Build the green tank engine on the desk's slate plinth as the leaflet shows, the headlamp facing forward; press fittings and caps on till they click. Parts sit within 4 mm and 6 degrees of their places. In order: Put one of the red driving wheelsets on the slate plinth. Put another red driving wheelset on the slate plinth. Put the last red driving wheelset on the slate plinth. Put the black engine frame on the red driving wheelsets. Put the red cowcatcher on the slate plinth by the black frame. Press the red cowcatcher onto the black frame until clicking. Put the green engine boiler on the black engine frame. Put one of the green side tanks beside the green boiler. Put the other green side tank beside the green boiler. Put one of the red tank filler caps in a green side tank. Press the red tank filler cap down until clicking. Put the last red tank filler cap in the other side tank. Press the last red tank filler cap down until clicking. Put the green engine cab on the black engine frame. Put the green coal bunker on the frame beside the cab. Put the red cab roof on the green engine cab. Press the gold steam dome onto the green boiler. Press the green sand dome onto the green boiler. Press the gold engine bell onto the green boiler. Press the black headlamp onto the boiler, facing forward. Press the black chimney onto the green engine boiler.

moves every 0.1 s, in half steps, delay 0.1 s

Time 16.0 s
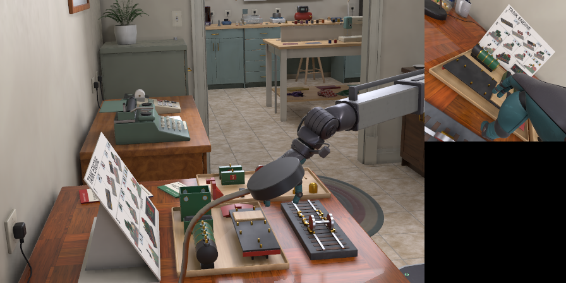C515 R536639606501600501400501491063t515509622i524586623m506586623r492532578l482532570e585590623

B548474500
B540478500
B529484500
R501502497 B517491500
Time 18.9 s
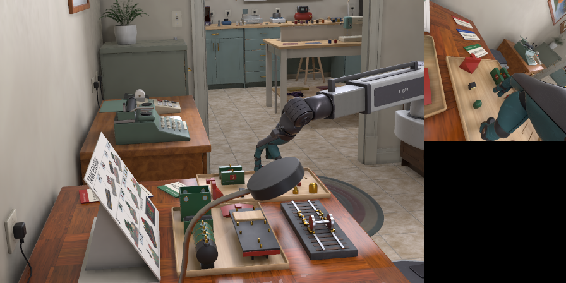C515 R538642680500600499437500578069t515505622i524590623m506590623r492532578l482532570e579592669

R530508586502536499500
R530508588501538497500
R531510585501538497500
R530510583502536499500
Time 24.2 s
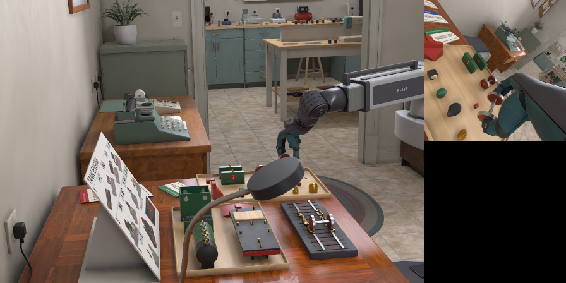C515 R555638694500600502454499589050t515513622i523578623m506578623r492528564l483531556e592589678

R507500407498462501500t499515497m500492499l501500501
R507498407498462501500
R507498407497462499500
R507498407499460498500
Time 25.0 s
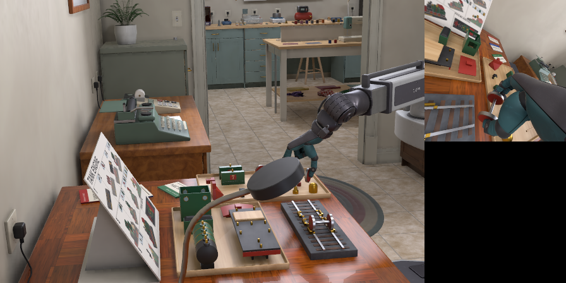C515 R559636652500600501411499546050t514513622i523578623m506579623r493528564l483531556e602587656

R507500407497462499500
R507498407497462499500
R507498407499462498500
R506500410500462500500
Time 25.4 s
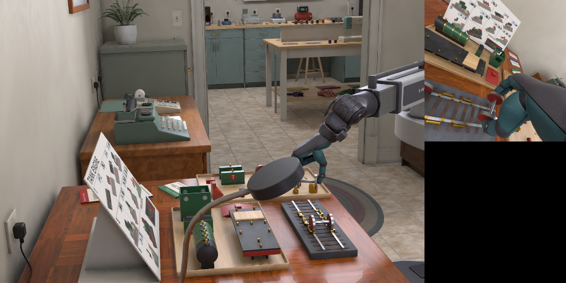C515 R561635635500600501403500523050t515513622i523578623m506578623r493528564l483531556e605586646

R507500411498462501500
R506506423497468499500
R504516440497476499500
R501538462497484499500
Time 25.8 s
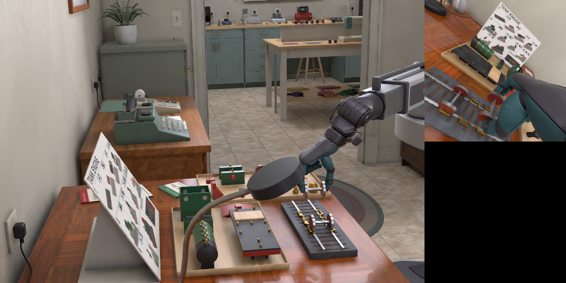C515 R563635616500600501400500495050t515513622i523578623m506578623r493528564l483531556e605586636

R500558478497490499500
R499558489500496500500
R498544496
R499524498
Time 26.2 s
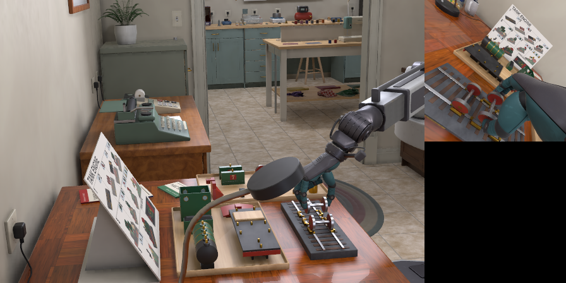C515 R563645612500600501401500489050t515513622i523578623m506578623r493528564l483531556e605594633

R499512498
hold
hold
R499506498499500498500
R498508496
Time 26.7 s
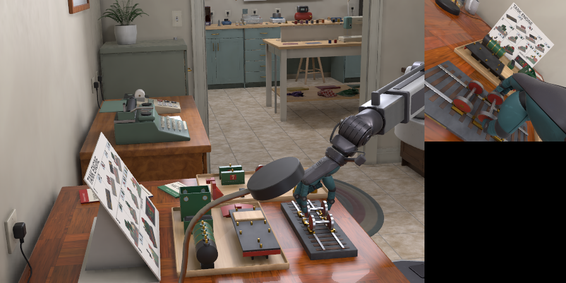C515 R563647612500600501401500489050t515513622i523578623m506578623r493528564l483531556e605596633

R496512497
R499514498
R499514498
R499512498
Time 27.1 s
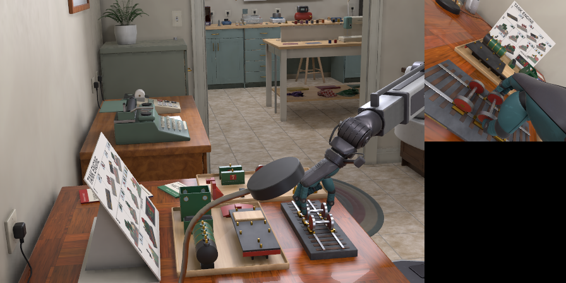C515 R563648611501600500401501489050t515513622i523578623m506578623r493528564l483531556e605598633

R499512498
R499512498
hold
hold
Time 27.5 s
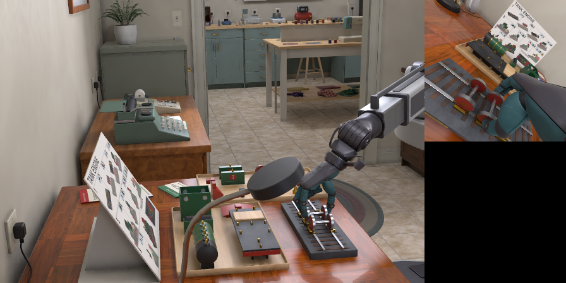C515 R563650611501600500401501489050t515513622i523578623m506578623r493528564l483531556e605599633

hold
R499504498t501508499i500496500m500495499
Rt501500500i500501500m501500500r500500501l501500500
Rt500499500m500501500r500500501l500500501
Rr500500499l499500500
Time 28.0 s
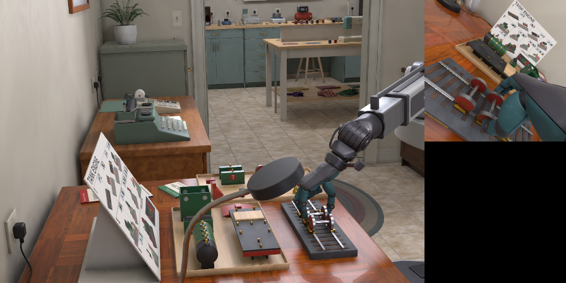C515 R563651611501600500401501489051t515513622i524579623m506579623r493528564l483531556e605600633

Rt499499500i500501500m499501500r500500499l499500500
Rt500499500m500501500l501500500
Rt500495500i500505500m500505500r500500501l501500501
Rt500493499i500508500m500509500r499500503l501500505
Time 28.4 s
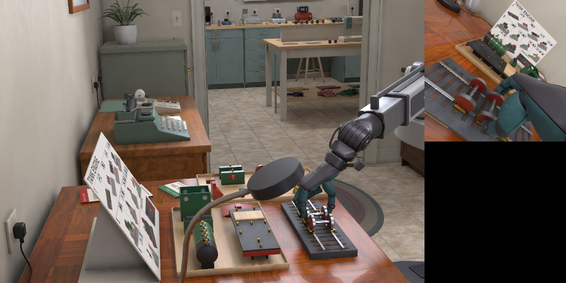C515 R563651611501600500401501489055t515511623i524580623m506581623r493528564l483531556e605600633

Ri500508500m500509500r499501509l500500509
Rt500498500m500505500r499501507l499500507
Ri500502500l500500506
Rt500501500r500501503l500502507
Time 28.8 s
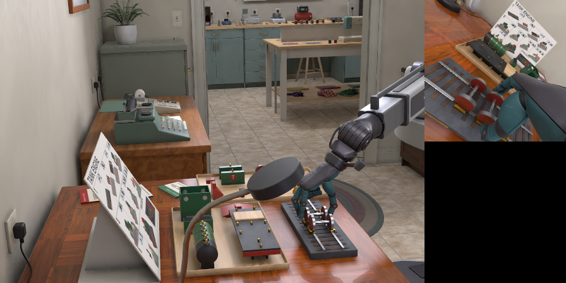C515 R563651611501600500401501489069t515504622i524589623m506589623r492529571l483530562e605600633

Rr500501503
Rr500501503l500502504
Rr499501502l500501502
Rl500501502
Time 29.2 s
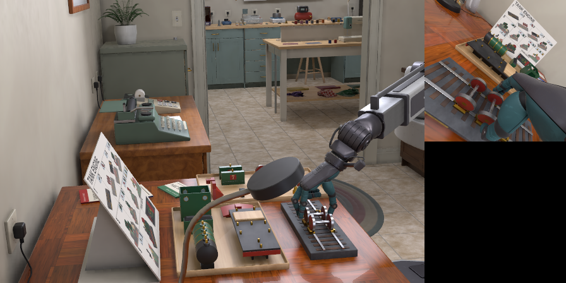C515 R563651611501600500401501489069t515505622i524590623m506590623r492531577l482532569e605600633

R499492498
R497472499
R497456504500502500500
R495450512500508500500
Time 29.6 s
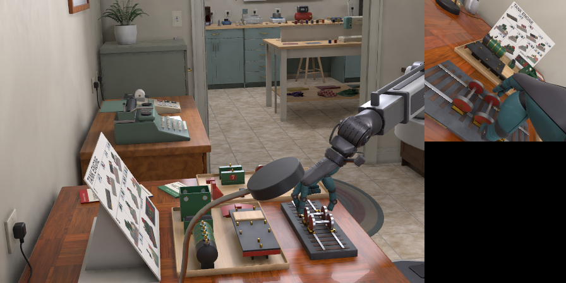C515 R563646612501600500401501489069t515505622i524590623m506590623r491531578l482533570e605597633

R489462532500516500500
R483480555500524500500
R480498572500530500500
R478504580500536500500
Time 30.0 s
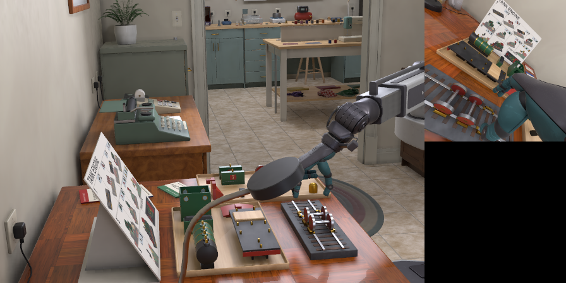C515 R561639621501600499400501503069t515505622i524590623m506590623r491531578l482533570e604590637

R476506586502538499500
R476508586502538499500
R476510586503538501500
R477510588503538501500
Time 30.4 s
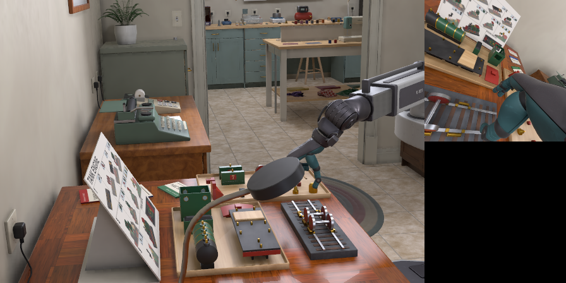C515 R556639639501600499405501530069t515505622i524590623m506590623r491531578l482533570e601590647

R475508589502538499500
R475508589502538499500
R474510587503538501500
R476510586503540501500
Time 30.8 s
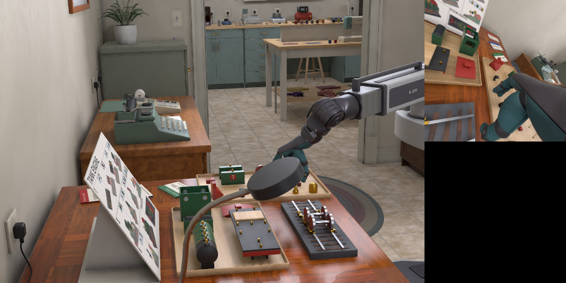C515 R551640659501600499416501555069t515505622i524590623m506590623r491531578l482533570e596590657

R477508588502540499500
R475508589502538499500
R475510589503538501500
R474510587503538501500
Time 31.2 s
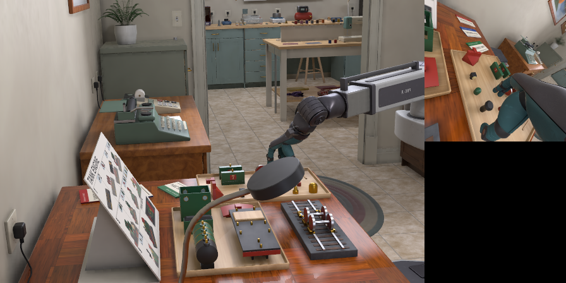C515 R547641678500600499435501576069t515505622i524590623m506590623r491531578l482533570e588591667

R476508586502538499500
R475508589502540499500
R475508589502538499500
R474508587502538499500
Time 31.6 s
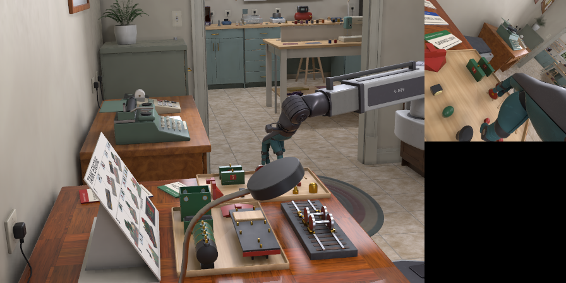C515 R543642695500600499456501590069t515505622i524590623m506590623r491531578l482533570e579592678

R476510581503536501500
R480512572503532501500
R484516557502526499500
R488520539502518499500
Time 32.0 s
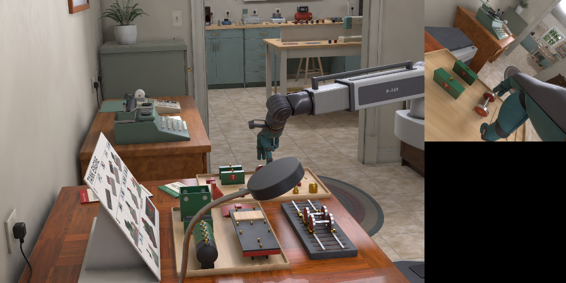C515 R538644714500600499484501599069t515505622i524590623m506590623r491531578l482533570e569593690

R492518520502510499500
R495512507
hold
hold
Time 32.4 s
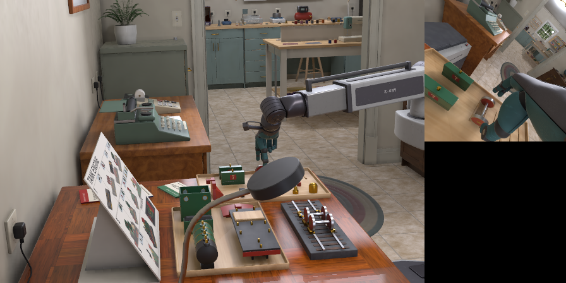C515 R536647719500600500490500600069t515505622i524590623m506590623r491531578l482533570e565595694

hold
R501514497
R501526497503500501500
R498534496
R498536496
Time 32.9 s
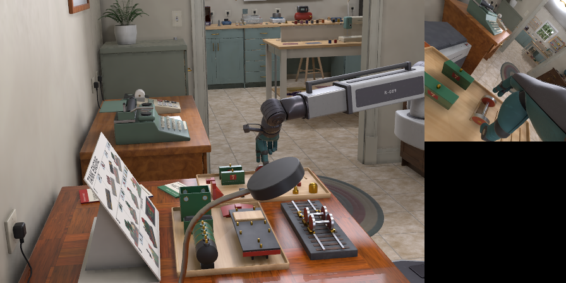C515 R537649718500600500490500600069t515505622i524590623m506590623r491531578l482533570e566598694

R499532498
R499524498
R499516498
R499512498
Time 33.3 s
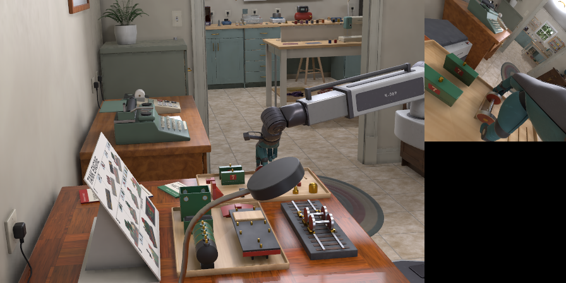C515 R537654718500600501490499600069t515505622i524590623m506590623r491531578l482533570e566603693

hold
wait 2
Rt500503500i500498500m500497500
Rt500506500i500494500m500493500
Rt500510500i500491500m500490500
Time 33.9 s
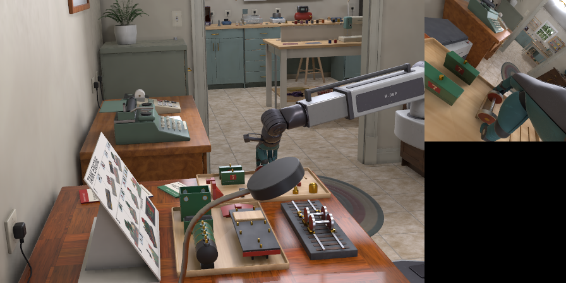C515 R537656718500600501490499600068t515506622i524589623m506589623r491531578l482533570e566604694

Rt500510500i500490500m500489500
Rt500508500i500494500m500495500
Rt500496500i500499500m500499499
Rt501501500i500497500m500497499r500500499l501500499
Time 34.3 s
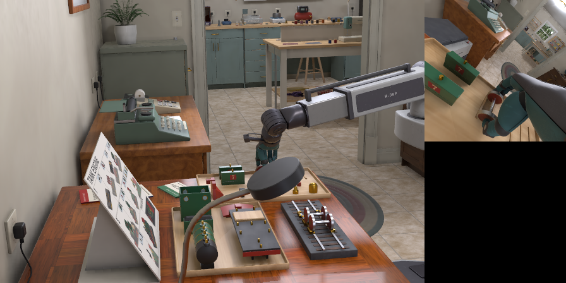C515 R537656718500600501490499600052t515513622i524580623m506580624r491531578l482533570e566604694

Rt501508499i499495500m500493499r501499496l501499496
Rt501514498i499493500m500493499l502499496
Rr500499496l502499496
R499496498t501516497i500490499m500490498r500499496l502500496
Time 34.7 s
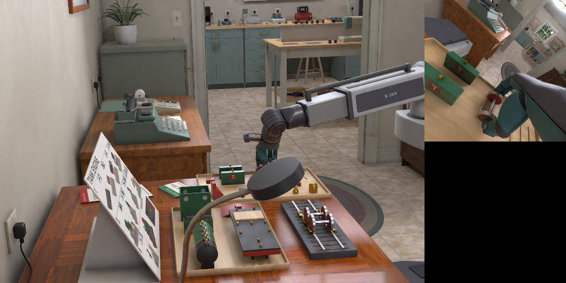C515 R537656718500600501490499600051t515513622i523579623m506579623r492531575l482532567e566604694

R499482498r500499496l501499496
R499472498r500499496l501499496
R498470496t500515497r500499496l501499496
R496478497r500499496
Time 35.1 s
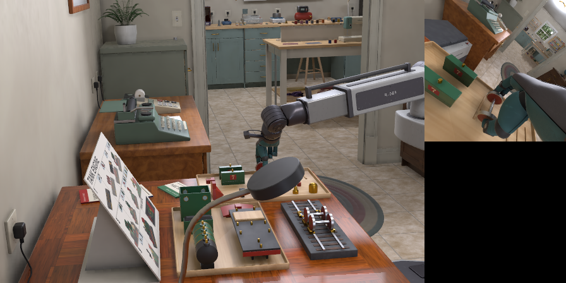C515 R537652718500600501490499600050t515513622i524578623m507578623r492529571l483531562e566601694

R497492499r500499496l500500498
Rr500499496l500500498
R499502498
hold
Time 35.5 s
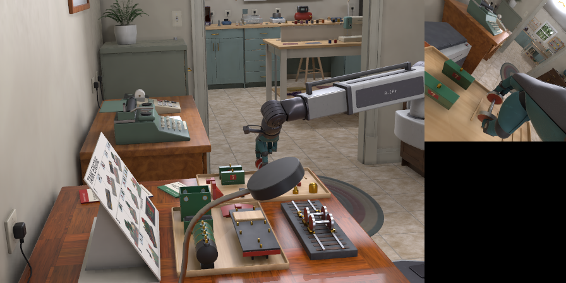C515 R537649718500600501490499600050t515513622i524578623m507578623r492528567l483530558e566598694

R501498488500496500500t501515497r500500497l500501499
R505492475500488500500
R512482456500480500500
R516472438500472500500
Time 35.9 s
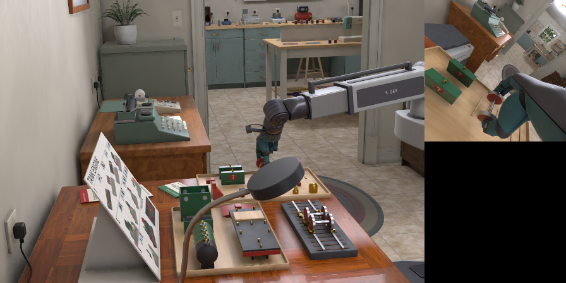C515 R538647715500600501484499599050t515513622i524578623m507578623r492528565l483531556e567597692

R519466426500466500500
R519466421499462498500
R520472419499462498500
R521482420500462500500
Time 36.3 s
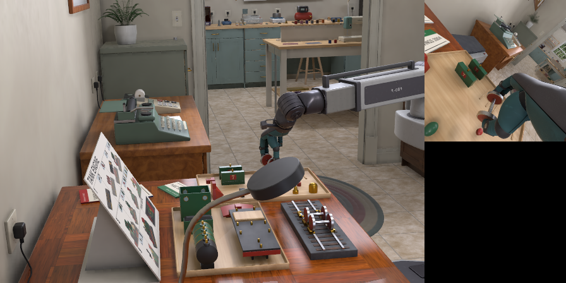C515 R541640702500600501463499593050t515513622i524578623m507578623r492528564l483531556e577591683

R519492421500462500500
R519496421500462500500
R519498421497462499500
R521498420497462499500
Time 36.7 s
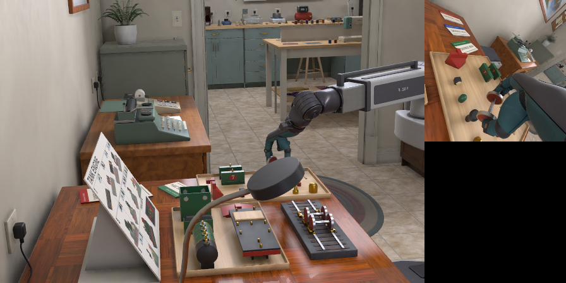C515 R546637685500600501439499579050t515513622i524578623m507578623r492528564l483531556e586588673

R521498420500462500500
R521500420500462500500
R519500421497462499500
R520498423497464499500
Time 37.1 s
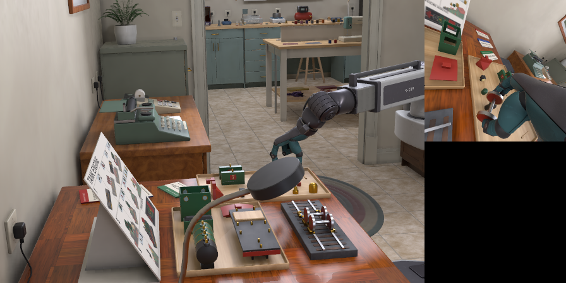C515 R551636666500600501417499556050t515513622i524578623m507578623r492528564l483531556e594588665

R519498421499462498500
R521500420500462500500
R519500421498462501500
R521500420497462499500
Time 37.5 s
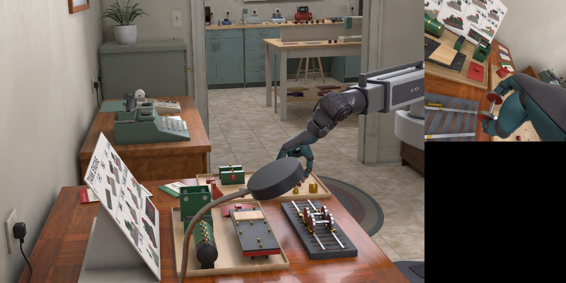C515 R555635650499600501405499531050t515513622i524578623m507578623r492528564l483531556e600587657

R519500421499462498500
R518500424499464498500
R517502431497468499500
R513510442497472499500
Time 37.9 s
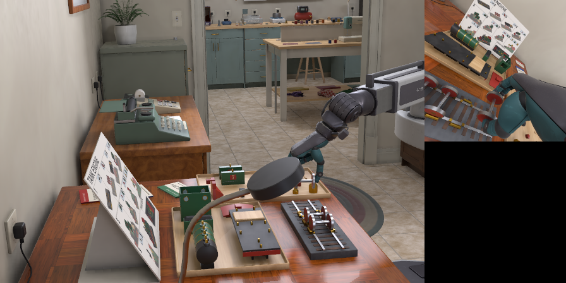C515 R560634633500600501400500504050t515513622i524578623m507578623r492528564l483531556e604586650

R510528457500480500500
R505550475500488500500
R501558488
R499550494
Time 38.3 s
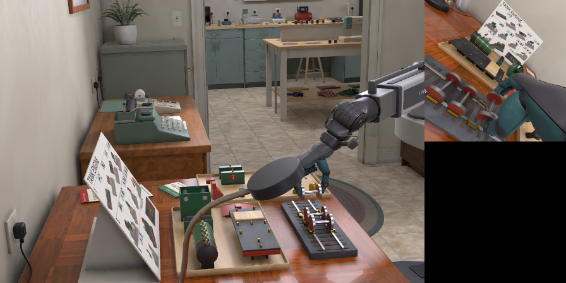C515 R562641626500600501400500491050t515513622i524578623m507578623r492528564l483531556e605590646

R498534496
hold
hold
hold
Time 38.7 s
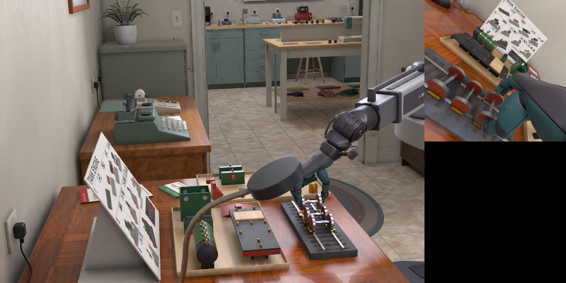C515 R562647626500600500400500491050t515513622i524578623m507578623r492528564l483531556e605596646

R499506498499498498500
R499510498
R499514498
R499516498
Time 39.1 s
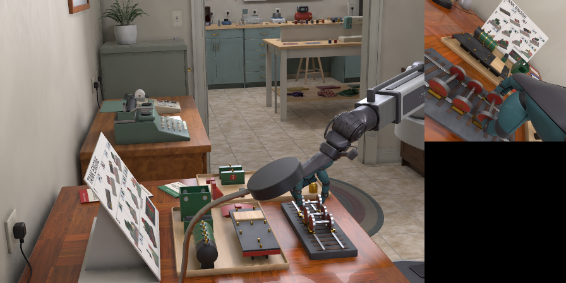C515 R562648626500600500401500490050t515513622i524578623m507578623r492528564l483531556e605597646

R497516499
R497514499t502515497m499491498r500501498
R499512498
R499512498
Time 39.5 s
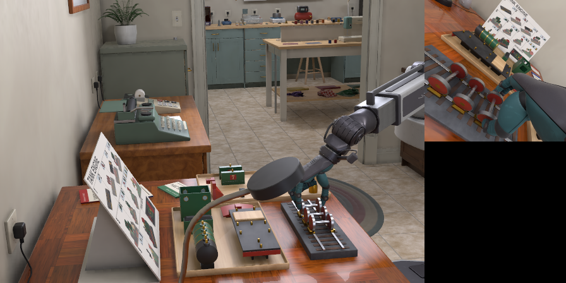C515 R562650626500600500401500490050t516513622i524578623m506578623r492528564l483531556e605599646

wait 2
Rt500511498i499493500m500494499
Rt500504500i500498500m500498500r500500499
Rt500499500i500501500m500501500r500500501
Rr499500500
Rt500499500i500501500m500501500r500500499
Ri500501500m500501500r500500499
Rt500497500i500503500m500503500
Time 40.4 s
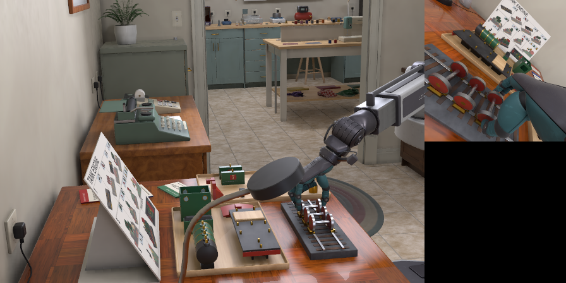C515 R562651626500600500401500490054t516511623i524580623m506580623r492529564l483531556e605600646

Rt500494499i500507500m500507500r500500503l500499504
Rt499491499i500510500m500510500l500500505
Rt499491500i500511499m500511500r499501509l500501509
Rt499491500i500510498m500511500r499501506l500501506
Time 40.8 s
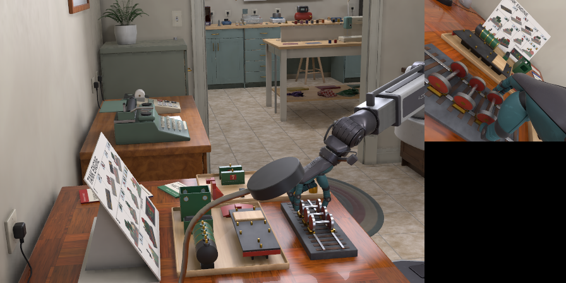C515 R562651626500600500401500490070t516504622i524589623m506588623r493529567l483531560e605600646

Rt500490500i500510498m500511500l500501508
Rt500490500i500510497m500511500r500501503
Rm500508500r500501503
Rt500497500r500501503
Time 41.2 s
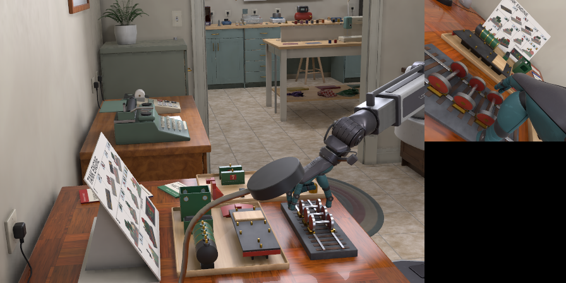C515 R562651626500600500401500490093t515492622i524601620m507602623r492530575l482531567e605600646

Rr499501502l500501502
Rl500501502
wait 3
R498500496
R498486496
R498468496
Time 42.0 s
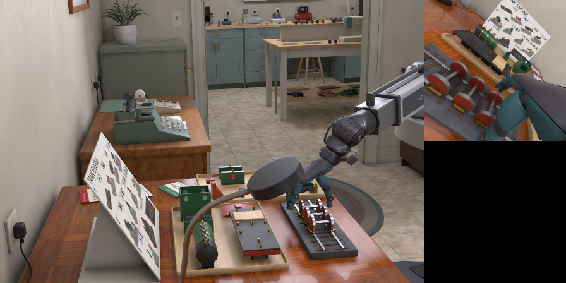C515 R562651626500600500401500490093t515490622i524603619m507605623r491531578l482532570e605599646

R493454495
R483452488
R464468473
R445484458
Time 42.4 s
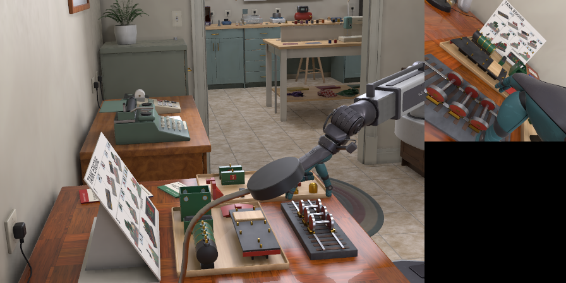C515 R560641625500600500401500490093t515490622i524603619m507605623r491531578l482532570e603592645

R428498446
R420502442
R416504439
R416506439
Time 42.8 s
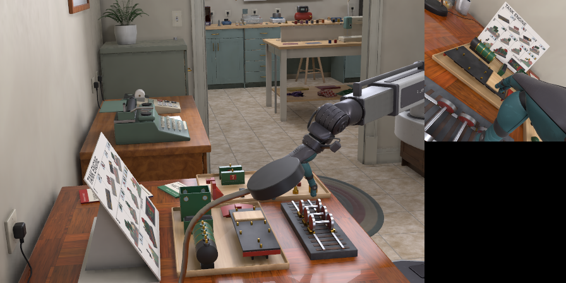C515 R546639615501600500401501490093t515490622i524603619m507605623r491531578l482532570e590590634

R419512440
R422516443
R429520448
R441524458
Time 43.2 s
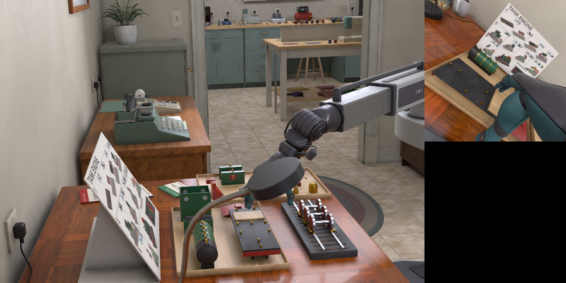C515 R529640602501600500401501490093t515490622i524603619m507605623r491531578l482532570e573591622

R458526470
R475524481
R488518490
hold
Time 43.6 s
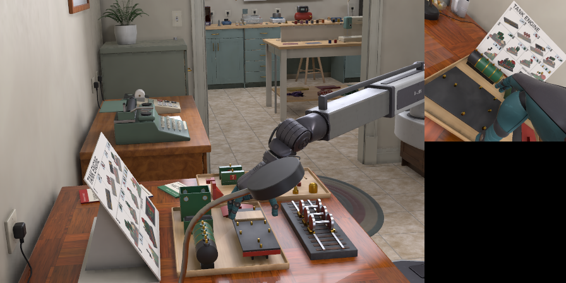C515 R520644596501600500401501490093t515490622i524603619m507605623r491531578l482532570e564595615

hold
hold
R500514496
R500526496
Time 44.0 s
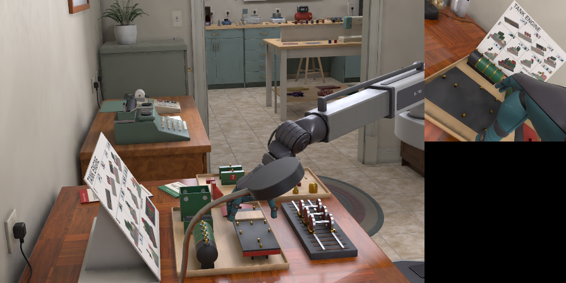C515 R519645596500600500401500490093t515490622i524603619m507605623r491531578l482532570e563596615

R500530496
R499530498
R499528498
R499522498
